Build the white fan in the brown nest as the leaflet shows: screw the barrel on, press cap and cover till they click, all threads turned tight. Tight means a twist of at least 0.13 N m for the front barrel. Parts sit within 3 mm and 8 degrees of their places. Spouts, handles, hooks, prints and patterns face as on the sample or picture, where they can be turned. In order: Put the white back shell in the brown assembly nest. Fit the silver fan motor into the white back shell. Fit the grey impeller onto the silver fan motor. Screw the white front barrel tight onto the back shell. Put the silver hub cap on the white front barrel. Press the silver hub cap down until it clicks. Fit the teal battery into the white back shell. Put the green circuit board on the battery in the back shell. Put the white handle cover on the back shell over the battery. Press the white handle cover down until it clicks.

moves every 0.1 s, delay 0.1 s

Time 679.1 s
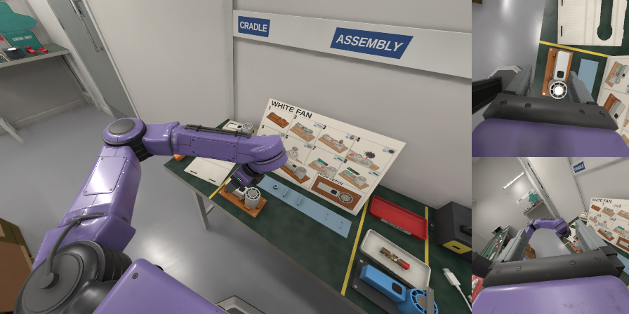C545 R567527265441507581577536553094e618585167 L499619338465589528560498580070e434568331

done
